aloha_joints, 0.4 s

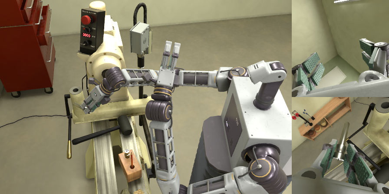R joints 72 20 -48 84 -141 91 83, 766 -96 325, 62 5 -78, -50 -75 -44, 28. L joints 52 6 -22 119 -74 39 62, 400 -63 688, -15 -84 53, -5 54 84, 98. Torso joints 475. Camera 444 749 1232, 4 -72 -70, -100 -6 1
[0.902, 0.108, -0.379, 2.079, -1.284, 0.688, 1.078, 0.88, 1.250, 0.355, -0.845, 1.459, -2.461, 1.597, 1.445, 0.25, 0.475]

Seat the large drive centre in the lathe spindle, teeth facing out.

[0.906, 0.108, -0.379, 2.078, -1.285, 0.687, 1.081, 0.88, 1.314, 0.458, -0.998, 1.626, -2.520, 1.697, 1.837, 0.00, 0.474]
